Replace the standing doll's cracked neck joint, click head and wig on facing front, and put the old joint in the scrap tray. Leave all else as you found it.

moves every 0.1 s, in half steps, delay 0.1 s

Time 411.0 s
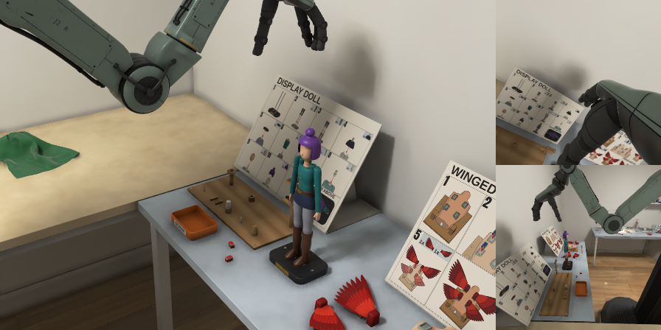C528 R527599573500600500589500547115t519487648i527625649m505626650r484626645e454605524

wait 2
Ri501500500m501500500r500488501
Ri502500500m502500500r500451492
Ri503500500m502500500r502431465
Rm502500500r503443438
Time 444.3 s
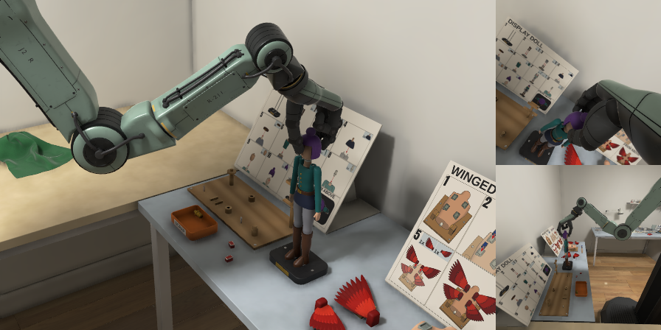C528 R539636526502600502583497556034t520530648i531583649m508584650r487551568e441621493

hold
Rt501510498i499495499m500494498r500500499
Rt500503500i500498500m500498500r500500499
Rt500499500i500501500m500501500r500500501
Rr500500501
R500502500i500501500m500501500
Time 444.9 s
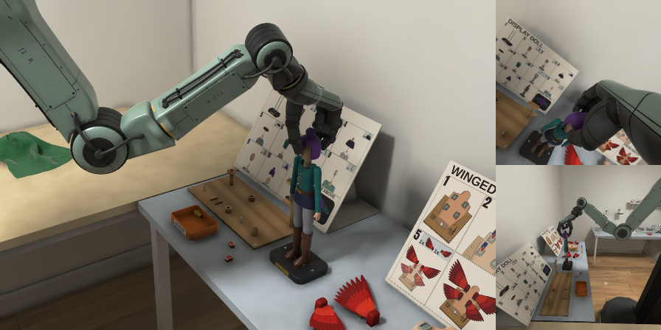C528 R539636526502600502583497556038t519528648i531585650m508586650r487552568e441621493

Rt500499500i500501500
Rt500497500i500503500m500503500
Rt500492500i500507500m500507500r500499503
Rt500490500i500509500m500508500r500499506
Rt500493500i500506500r500499506
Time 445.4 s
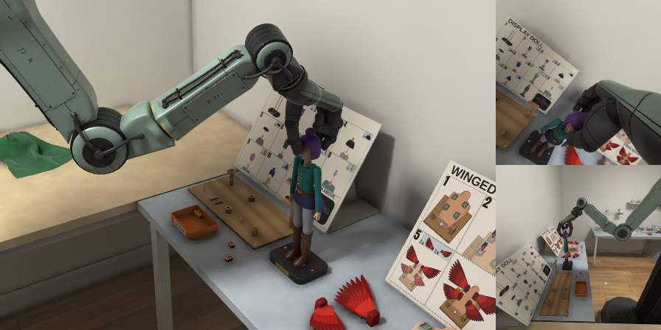C528 R539636526502600502583497556048t519523648i531590650m508591650r487551570e441621493

Rr500499506
Rr500498505
Rr500499504
R497494499r500499502
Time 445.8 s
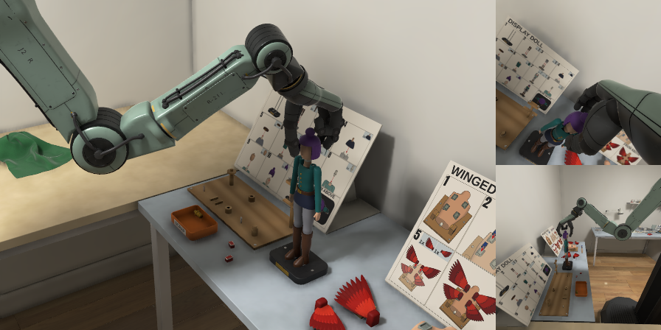C528 R539636526502600502583497556057t519518648i531594650m508594650r487549578e441621493

R497488499
R497478499
R500468500
R500458500
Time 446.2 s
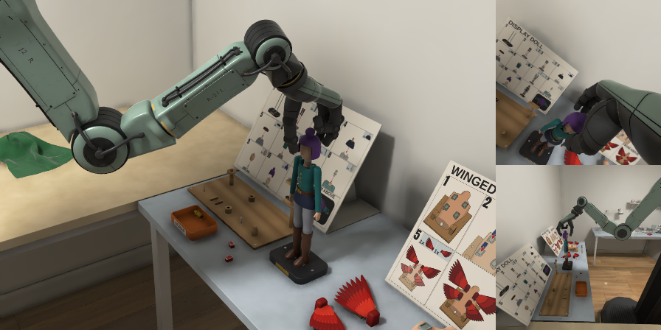C528 R539633526502600502583497556057t519518648i531594650m508595650r487548579e442620493

R503452501499500503500
R508452505
R518454512497500503500
R526470518
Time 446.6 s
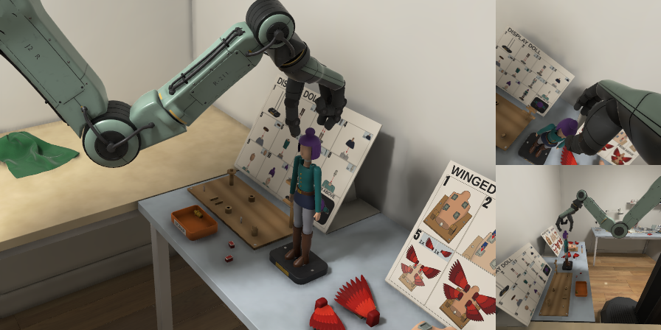C528 R540623526501600501583498556057t519518648i531594650m508595650r487548579e450616495

R535488523
R532506522
R524516517
R512518508
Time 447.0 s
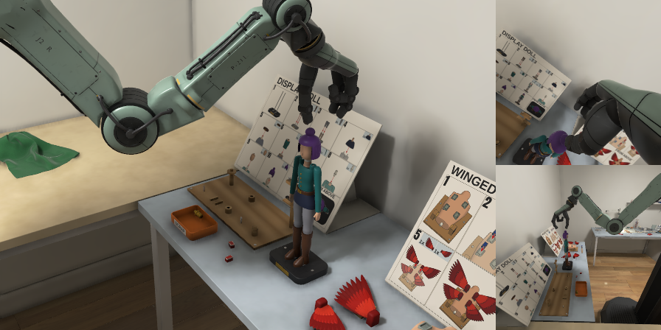C528 R547621531500600500583500556057t519518648i531594650m508595650r487548579e455612497

R503516503
R500516500
R497518499
R499518498
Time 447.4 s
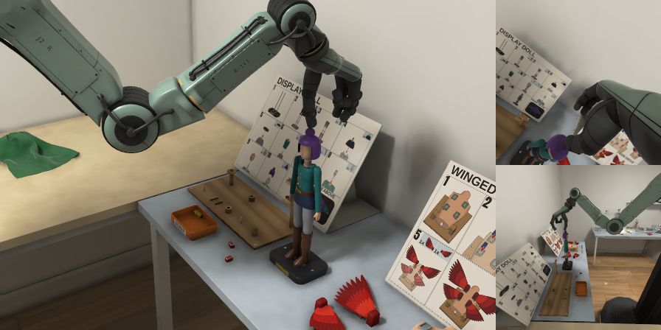C528 R548623532500600500583500556057t519518648i531594650m508595650r487548579e454612498

Rt500499501
hold
R500518500
R500516500t500497501i499502501m500502500
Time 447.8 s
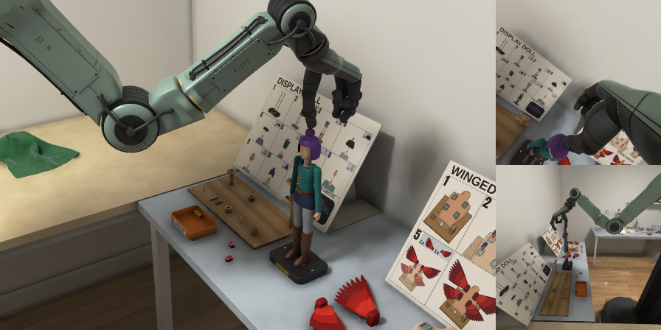C528 R548623532500600500583501556057t519518649i531594650m508595650r487548579e454612498

R499502498t501493501i499505501m500505500
R497484497t501491500i500505500m500506500
R488458492
R473438480t500498500
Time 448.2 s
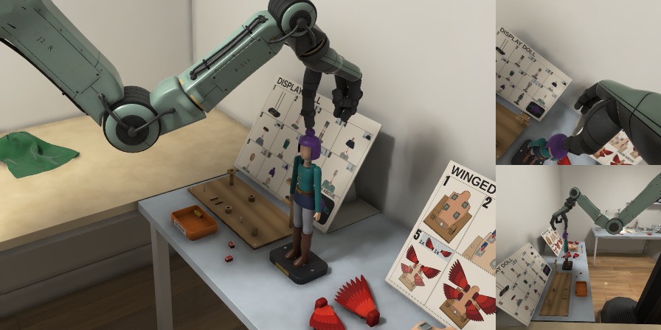C528 R547621531500600500583500556069t520511649i531599650m508600650r487548579e455612497

R450444466503500497500t500501500i500501500
R433460455503500497500
R430474452503500497500
R437482458501500497500
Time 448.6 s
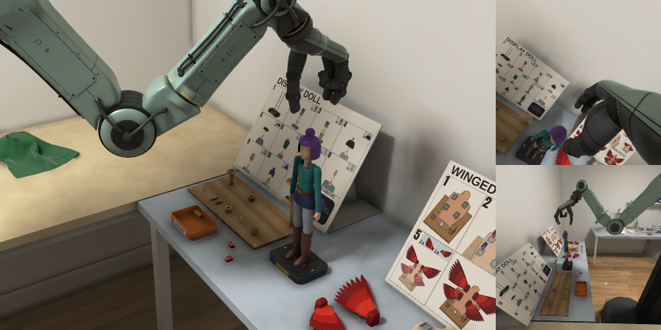C528 R536610524503600502583496556071t520511649i531601650m508601650r487548579e450615493

R453488467500500500500
R468492478501500502500
R485496489501500502500
R495500498
